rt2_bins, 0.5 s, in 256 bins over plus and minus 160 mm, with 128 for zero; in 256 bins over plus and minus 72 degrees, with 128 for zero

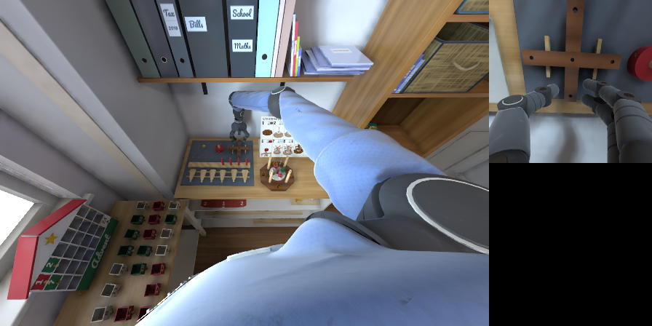R 977 -353 64, 0 1 -100, 41 91 1, 42, tips 0 -33 177, 15 32 178, -15 31 178. Base. Head -23 53. Camera 128 -36 981, 55 -23 -80, -39 -92 0

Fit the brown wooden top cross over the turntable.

0 129 131 106 127 128 129 185 128 128 128 128 128 128 128 128 128 128 128 128 128 128
